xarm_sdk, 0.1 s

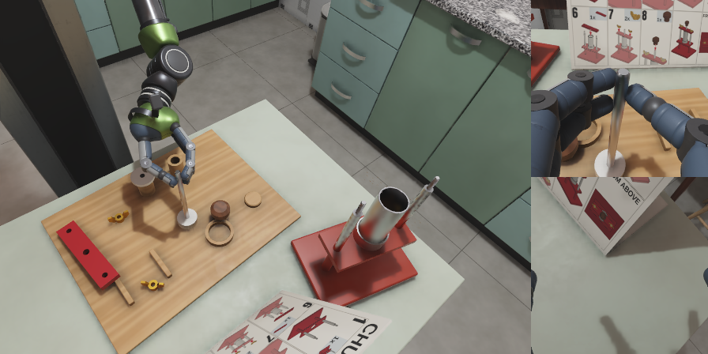R 568 -304 210, 51 39 -77, 78 -59 22, 126, tips 0 -75 146, 12 74 147, -12 74 147. L 367 95 168, 95 -17 -28, -17 -99 1, 6, tips 0 13 146, 12 -10 147, -12 -11 147. Base. Camera 726 -43 677, -42 42 -80, 63 78 8
right.set_servo_cartesian([567.8, -303.9, 209.5, 164.1, -36.7, 62.7])
right.set_gripper_position(850)
right.move_thumb(0.0, -74.8, 145.6)
right.move_index(11.5, 73.6, 146.7)
right.move_middle(-11.5, 73.6, 146.7)
left.set_servo_cartesian([366.9, 95.5, 167.5, 178.7, -73.9, -8.6])
left.set_gripper_position(43)
left.move_thumb(0.0, 12.9, 146.1)
left.move_index(11.5, -10.1, 147.4)
left.move_middle(-11.5, -11.0, 147.3)
base.move(0.0, 0.0, 0.0)

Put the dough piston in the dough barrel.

right.set_servo_cartesian([567.7, -303.9, 209.6, 164.1, -36.8, 62.6])
left.set_servo_cartesian([366.9, 95.7, 168.1, 178.7, -73.9, -8.6])
left.set_gripper_position(0)
left.move_thumb(0.0, 2.6, 141.7)
left.move_index(11.5, -3.5, 143.9)
left.move_middle(-11.5, -4.0, 143.9)
base.move(0.1, -0.2, 0.0)
